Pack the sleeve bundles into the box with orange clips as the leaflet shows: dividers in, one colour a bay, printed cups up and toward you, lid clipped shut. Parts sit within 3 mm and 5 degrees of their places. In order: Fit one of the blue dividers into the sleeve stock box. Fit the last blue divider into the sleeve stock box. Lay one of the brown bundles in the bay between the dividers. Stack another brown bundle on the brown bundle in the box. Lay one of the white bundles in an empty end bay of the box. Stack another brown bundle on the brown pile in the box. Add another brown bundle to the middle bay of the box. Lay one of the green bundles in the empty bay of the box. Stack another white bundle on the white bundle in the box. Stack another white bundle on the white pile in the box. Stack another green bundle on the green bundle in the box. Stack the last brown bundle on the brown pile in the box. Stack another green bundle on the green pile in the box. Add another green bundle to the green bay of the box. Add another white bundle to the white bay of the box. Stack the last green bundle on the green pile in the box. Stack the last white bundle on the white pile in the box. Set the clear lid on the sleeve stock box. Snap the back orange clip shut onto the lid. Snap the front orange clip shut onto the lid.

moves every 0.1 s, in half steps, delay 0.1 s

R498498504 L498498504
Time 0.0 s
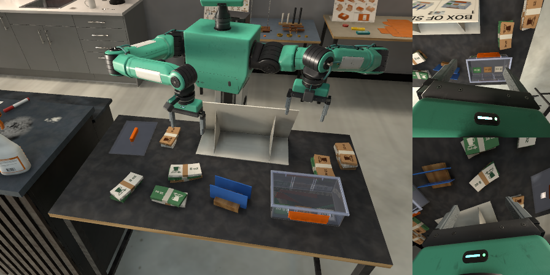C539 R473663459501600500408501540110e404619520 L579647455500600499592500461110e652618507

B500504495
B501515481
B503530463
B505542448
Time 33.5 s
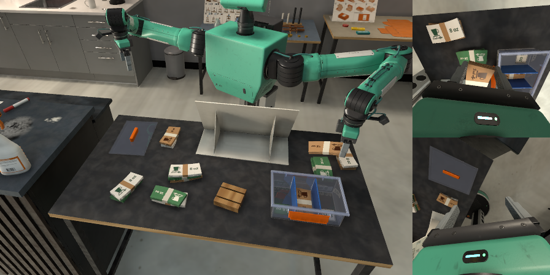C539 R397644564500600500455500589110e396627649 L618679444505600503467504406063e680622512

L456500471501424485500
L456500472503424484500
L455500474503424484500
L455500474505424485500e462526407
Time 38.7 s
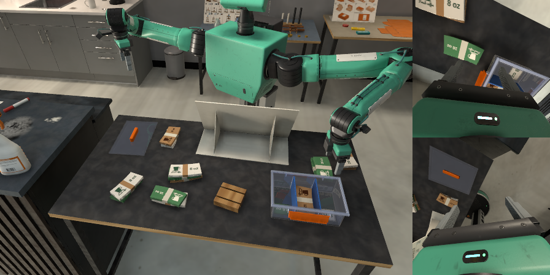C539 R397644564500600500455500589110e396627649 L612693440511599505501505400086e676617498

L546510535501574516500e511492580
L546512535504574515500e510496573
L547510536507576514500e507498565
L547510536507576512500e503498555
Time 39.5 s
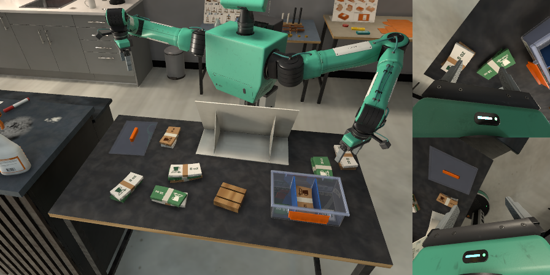C539 R397644564500600500455500589110e396627649 L633698455496599512408501461086e679615526

L546526533512564503500e499498506
L534528522508548502500
L520528514504530500500
L509520509503514499500
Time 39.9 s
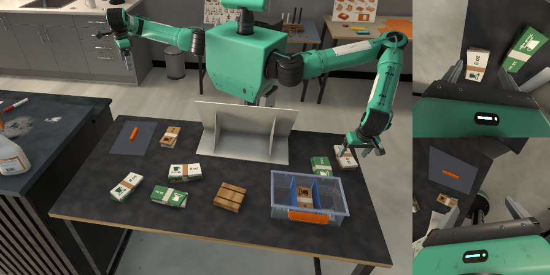C539 R397644564500600500455500589110e396627649 L642704462501598521400500506086e679614527

hold
hold
L502498501
L502502501500498500500
L506524496500492500500
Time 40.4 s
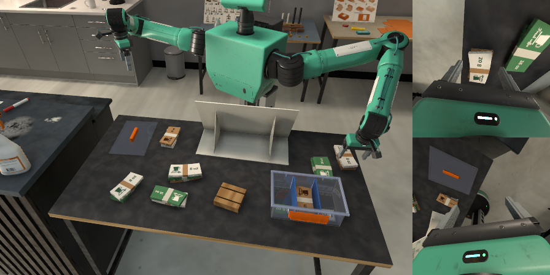C539 R397644564500600500455500589110e396627649 L643706463503597522401500512086e679614526

L508546493500486500500
L507552494500488500500
L503542499e503518484
L502522501
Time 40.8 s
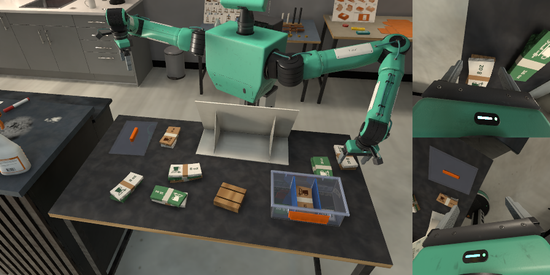C539 R397644564500600500455500589110e396627649 L644715461501597523400500505086e679616522

L501506503
hold
hold
L499498502500500500470
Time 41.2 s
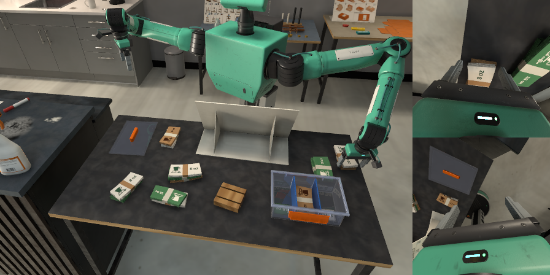C539 R397644564500600500455500589110e396627649 L645718461501597523400500505086e680618521

hold
L502500501
hold
L502496501
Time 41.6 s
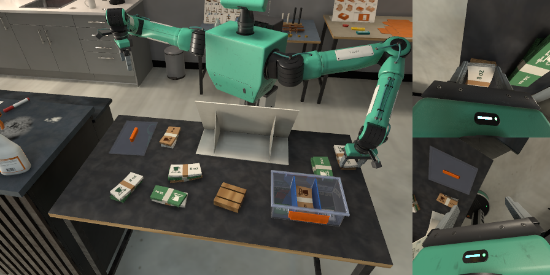C539 R397644564500600500455500589110e396627649 L644718461501597523400500505063e680618521

L500476500497500501500
L494450493495500502504
L477422474488502503500e500494529
L460406448475504506500
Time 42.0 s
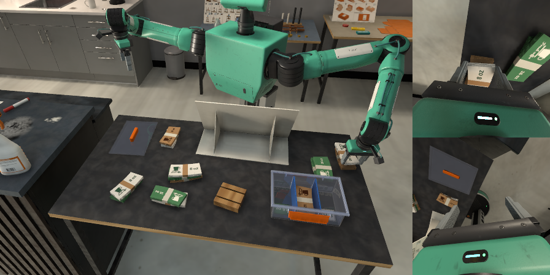C539 R397644564500600500455500589110e396627649 L643710460500598520400500505063e679616524

L442408426463504509500
L430420410456506510500e504524495
L422428399452508513500e508540479
L420430394449508514500e506540468
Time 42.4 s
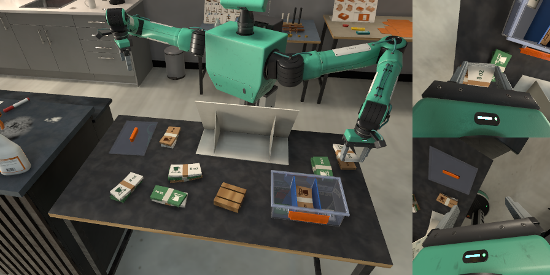C539 R397644565500600500455500589110e396627649 L632693446496600496400497509063e680619526

L419430395448508516500e504536460
L418430397450510516500e501538450
L419436400450510516500e498534444
L425448405453510515500e497530445
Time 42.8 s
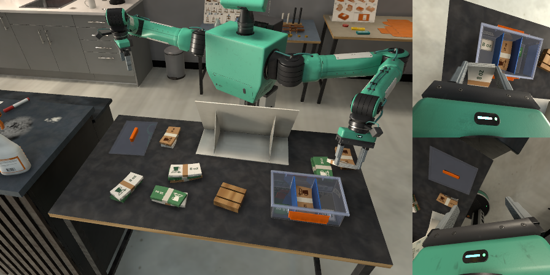C539 R397644564500600500455500589110e396627649 L613677420483589458402491519063e681627517

L442474431464508512500e494520455
L464500459477504507500e498516472
Re499504497 L483508483489502504500e499510484
Le500504496
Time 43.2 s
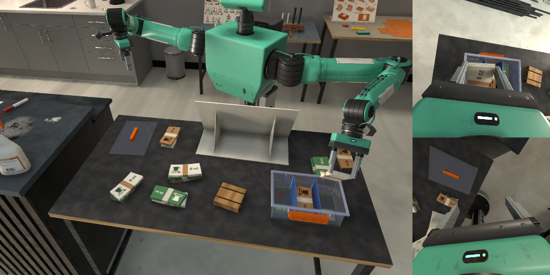C539 R397644564500600500455500589110e396627649 L602673407475576440404489526063e680632508

hold
hold
L506522501
L509546500497500501500
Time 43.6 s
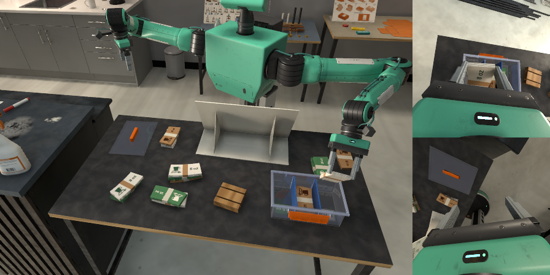C539 R397644564500600500455500589110e396627648 L602673407475575439404489526063e680632507

L506564501
L503572504e497508492
L501570503e499510488
L501562503e496508485
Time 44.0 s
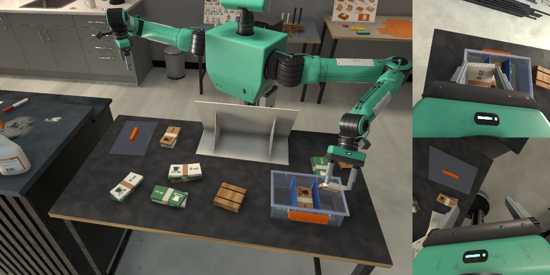C539 R397644564500600500455500589110e396628648 L603688406474575439404489526063e680632507

L501542503e497502488
L501526503e499508493
L501510503
hold
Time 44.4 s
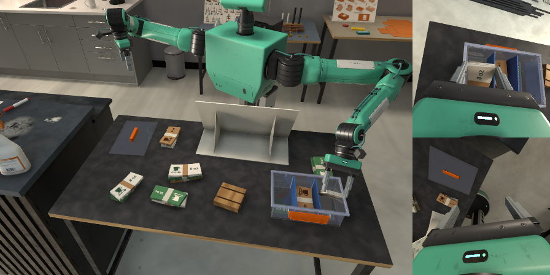C539 R397644564500600500455500589110e396628648 L603696406474575439404489527063e680634505

hold
L502500501
L502500501500500500523
hold
hold
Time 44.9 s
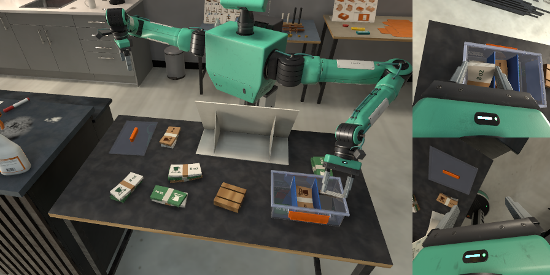C539 R397644564500600500455500589110e396628648 L603697406474575439404489526063e680634505

hold
hold
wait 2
L502500501513498495460
L502502501527496490460
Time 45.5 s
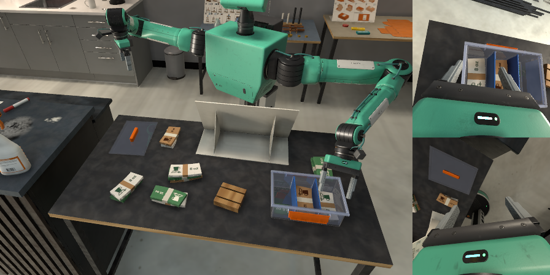C539 R397644564500600500455500589110e396628648 L603697406474575439404489526086e680634505

L499504502535496488460
L501504503538496485466e482496439
L500504504542496482500
L500502504542498482500
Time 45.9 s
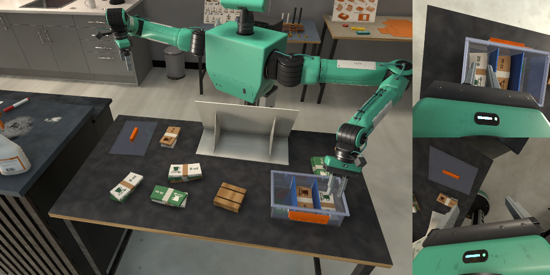C539 R397644564500600500455500589110e396627648 L603698406483589458403491521018e677631494

L502502505542498482500
L502500505541498484500
L500498504535500486500
L501498503526500488500
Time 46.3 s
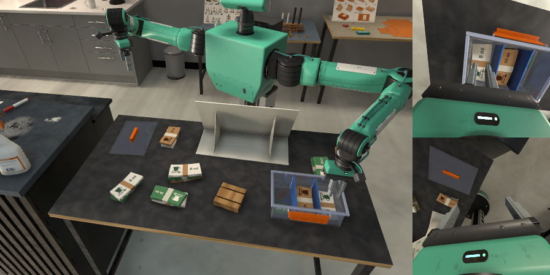C539 R397644564500600500455500589110e396627649 L603699407495599487402497517018e671631479

L501498503514500493500
hold
hold
hold
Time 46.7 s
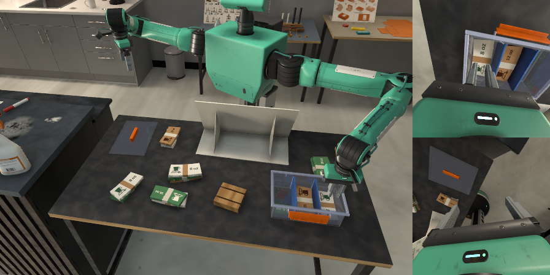C539 R397644564500600500455500589110e396627649 L602699407500600500402500517018e667632473

L501522503
L501546503
L501564503
L502568501e492510485
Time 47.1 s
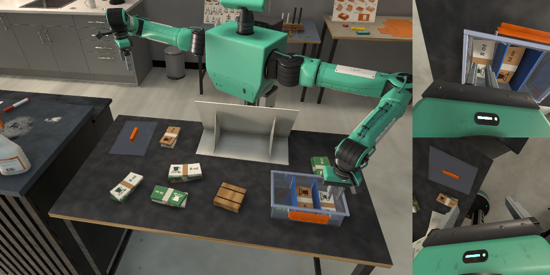C539 R397644564500600500455500589110e396627649 L602704407500600500402500517018e667631472

L502556501
L499536502498498499500
L501522503
L501516503
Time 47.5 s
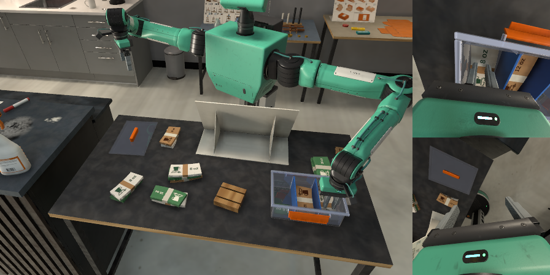C539 R397644564500600500455500589110e396628648 L602716407501600500401501517018e666633470

L499508502
L496502503
L496502503
L496502503
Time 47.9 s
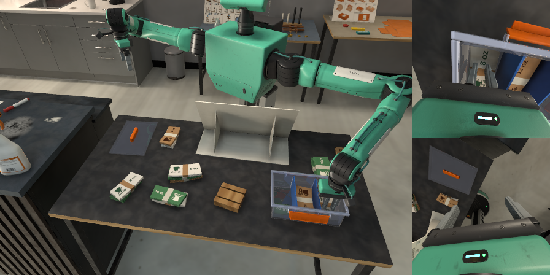C539 R397644565500600500455500589110e396628648 L602718407501600499401501516018e665633469

hold
hold
hold
L499478502
